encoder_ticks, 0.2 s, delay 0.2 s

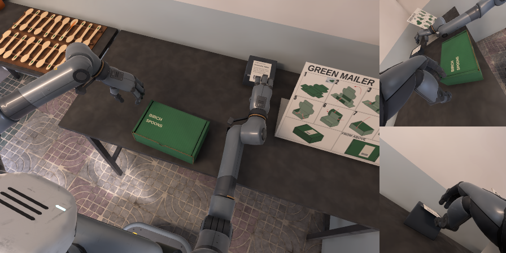R joints 23 5 3 75 -25 -2 29, 793 -257 879, 84 2 -54, 54 2 84, 34, tips 17 21 123, 26 72 124, 6 72 125, -15 72 121. L joints 38 67 -27 116 94 -71 -25, 557 174 920, 1 0 -100, -32 95 -1, 40, tips 17 -19 124, 26 -75 125, 6 -75 124, -15 -75 121. Torso joints 570. Base. Camera 144 -185 1659, 45 14 -88, 31 -95 0
2311,2110,2078,2901,1769,2023,2382,34,17,21,123,26,72,124,6,72,125,-15,72,121,2480,2807,1741,3366,3122,1242,1765,40,17,-19,124,26,-75,125,6,-75,124,-15,-75,121,570,0,0,2048

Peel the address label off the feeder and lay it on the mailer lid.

2428,2043,2202,2713,1758,2155,2283,35,16,22,124,26,72,124,6,72,125,-14,72,121,2480,2807,1741,3366,3123,1243,1764,40,17,-19,124,26,-75,124,6,-76,124,-15,-75,121,569,0,0,2048
